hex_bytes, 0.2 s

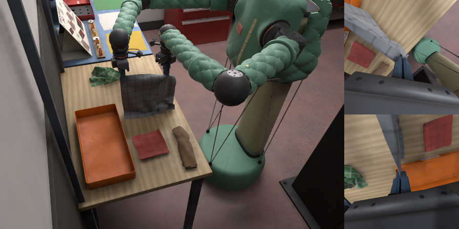R -185 922 1116, 3 100 -9, 32 -9 -94, 2. L 20 921 1187, 0 100 0, 71 0 71, 2. Base. Camera 2011, 4 72 70, 100 -5 0

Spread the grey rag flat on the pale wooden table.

7F874589A800800800FF389C84E8B67F97FE81BFFF800800800
